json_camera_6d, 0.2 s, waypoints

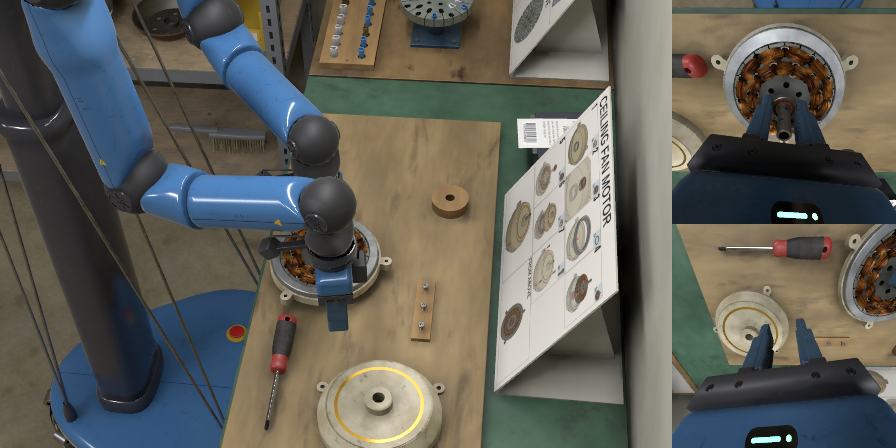R 2 127 1628, 6 68 73, -5 -73 68, 34. L -21 28 1825, 6 68 73, 32 -71 63, 33. Base. Camera 1436, -6 -68 -73
{"right": {"position": [0.002, 0.127, 1.628], "rotation": [-0.997, 0.075, 0.008, -0.049, -0.729, 0.683], "gripper": 0.034}, "left": {"position": [-0.021, 0.028, 1.825], "rotation": [-0.946, -0.197, 0.256, 0.318, -0.705, 0.634], "gripper": 0.033}, "base": [0.000, 0.000, 0.000]}

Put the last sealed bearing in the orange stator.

{"right": {"position": [0.002, 0.127, 1.628], "rotation": [-0.997, 0.071, 0.010, -0.045, -0.728, 0.684], "gripper": 0.034}, "left": {"position": [-0.021, 0.030, 1.827], "rotation": [-0.946, -0.195, 0.259, 0.318, -0.708, 0.630], "gripper": 0.051}, "base": [0.000, 0.000, 0.000]}
